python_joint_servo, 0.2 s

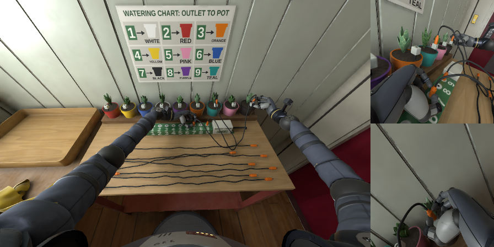R joints 33 50 -31 68 118 -13 11, 716 -400 134, 61 73 -30, 78 -62 10, 8, tips 20 31 107, 19 62 108, 6 44 64, -10 43 56, -22 42 51. L joints 50 10 -47 47 107 -56 -23, 611 -55 48, -41 -70 -58, -80 59 -15, 9, tips 20 -30 107, 18 -63 107, 7 -45 64, -10 -43 56, -22 -42 51. Torso joints 681. Base. Head 0 48. Camera 130 0 591, 67 0 -74, 0 -100 0
right.servo_j([0.573, 0.867, -0.537, 1.180, 2.059, -0.223, 0.194])
right.gripper.move(0.008)
right.move_thumb(0.020, 0.031, 0.107)
right.move_index(0.019, 0.062, 0.108)
right.move_middle(0.006, 0.044, 0.064)
right.move_ring(-0.010, 0.043, 0.056)
right.move_little(-0.022, 0.042, 0.051)
left.servo_j([0.873, 0.168, -0.820, 0.825, 1.873, -0.981, -0.396])
left.gripper.move(0.009)
left.move_thumb(0.020, -0.030, 0.107)
left.move_index(0.018, -0.063, 0.107)
left.move_middle(0.007, -0.045, 0.064)
left.move_ring(-0.010, -0.043, 0.056)
left.move_little(-0.022, -0.042, 0.051)
torso.move(0.681)
base.move(0.000, 0.000, 0.000)
head.move(-0.002, 0.837)

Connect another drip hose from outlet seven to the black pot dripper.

right.servo_j([0.573, 0.938, -0.553, 1.204, 2.060, -0.268, 0.233])
right.gripper.move(0.009)
right.move_thumb(0.018, 0.030, 0.106)
right.move_index(0.018, 0.065, 0.108)
right.move_middle(0.006, 0.043, 0.071)
right.move_ring(-0.010, 0.041, 0.061)
right.move_little(-0.021, 0.039, 0.056)
left.servo_j([0.884, 0.210, -0.829, 0.917, 1.848, -0.976, -0.315])
left.gripper.move(0.011)
left.move_thumb(0.019, -0.029, 0.107)
left.move_index(0.018, -0.064, 0.108)
left.move_middle(0.007, -0.045, 0.070)
left.move_ring(-0.010, -0.041, 0.061)
left.move_little(-0.021, -0.041, 0.055)
